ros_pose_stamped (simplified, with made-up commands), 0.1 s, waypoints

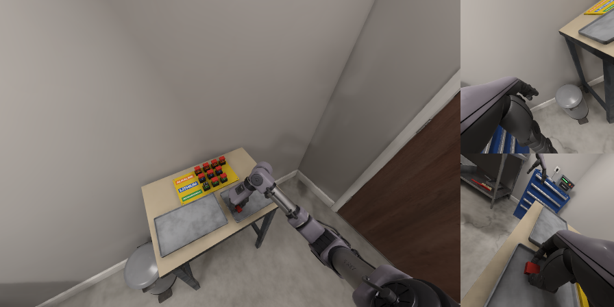R 462 -316 19, 0 0 -100, 33 94 0, 6, tips 14 31 124, 22 62 125, 5 43 72, -11 40 63, -27 38 57. L 414 301 58, 0 0 -100, -100 0 0, 96, tips 15 12 123, 26 -105 124, 5 -106 125, -16 -106 122, -40 -102 103. Base. Head -41 45. Camera 221 -54 722, 53 -47 -70, -66 -75 0
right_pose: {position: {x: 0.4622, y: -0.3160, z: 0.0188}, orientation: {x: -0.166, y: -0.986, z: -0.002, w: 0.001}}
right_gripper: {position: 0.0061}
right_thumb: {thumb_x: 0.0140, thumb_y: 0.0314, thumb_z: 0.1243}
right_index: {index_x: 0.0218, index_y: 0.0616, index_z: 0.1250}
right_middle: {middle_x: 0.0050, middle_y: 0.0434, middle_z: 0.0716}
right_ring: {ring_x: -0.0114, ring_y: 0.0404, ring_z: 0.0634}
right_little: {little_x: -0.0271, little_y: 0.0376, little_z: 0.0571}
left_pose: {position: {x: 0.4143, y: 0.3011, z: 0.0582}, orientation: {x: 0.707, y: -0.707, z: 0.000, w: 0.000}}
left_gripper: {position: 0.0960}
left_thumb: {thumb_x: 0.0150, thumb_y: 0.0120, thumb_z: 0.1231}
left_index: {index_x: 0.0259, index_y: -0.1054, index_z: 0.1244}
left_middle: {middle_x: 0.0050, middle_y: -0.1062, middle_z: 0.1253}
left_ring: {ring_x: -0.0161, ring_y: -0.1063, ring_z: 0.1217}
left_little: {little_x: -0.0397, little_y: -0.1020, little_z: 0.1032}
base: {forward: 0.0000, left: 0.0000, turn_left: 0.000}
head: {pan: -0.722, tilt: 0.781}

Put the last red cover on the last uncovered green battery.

right_pose: {position: {x: 0.4639, y: -0.3147, z: 0.0213}, orientation: {x: -0.167, y: -0.986, z: -0.002, w: 0.001}}
right_gripper: {position: 0.0000}
right_thumb: {thumb_x: 0.0163, thumb_y: 0.0427, thumb_z: 0.1208}
right_index: {index_x: 0.0208, index_y: 0.0513, index_z: 0.1214}
right_middle: {middle_x: 0.0050, middle_y: 0.0434, middle_z: 0.0687}
right_ring: {ring_x: -0.0114, ring_y: 0.0404, ring_z: 0.0605}
right_little: {little_x: -0.0270, little_y: 0.0373, little_z: 0.0560}
left_pose: {position: {x: 0.4143, y: 0.3014, z: 0.0584}, orientation: {x: 0.707, y: -0.707, z: 0.000, w: 0.000}}
base: {forward: -0.0001, left: -0.0001, turn_left: 0.000}
head: {pan: -0.713, tilt: 0.784}
